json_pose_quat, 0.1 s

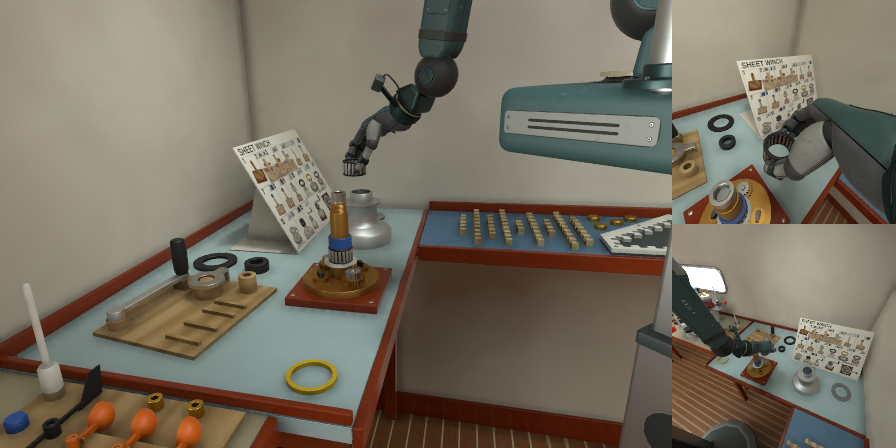R 505 195 245, 15 51 -85, 96 -26 1, 42, tips 15 16 124, 21 73 125, 4 74 125. Base. Camera -300 659 408, 85 -44 -30, -47 -88 -4
{"arm": {"position": [0.505, 0.195, 0.245], "rotation": [0.164, -0.763, -0.584, -0.223], "gripper": 0.042, "thumb": [0.015, 0.016, 0.124], "index": [0.021, 0.073, 0.125], "middle": [0.004, 0.074, 0.125]}, "base": [0.000, 0.000, 0.000]}

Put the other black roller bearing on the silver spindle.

{"arm": {"position": [0.466, 0.247, 0.243], "rotation": [0.180, -0.724, -0.632, -0.209], "gripper": 0.027, "thumb": [0.016, 0.033, 0.122], "index": [0.021, 0.063, 0.123], "middle": [0.004, 0.067, 0.123]}}
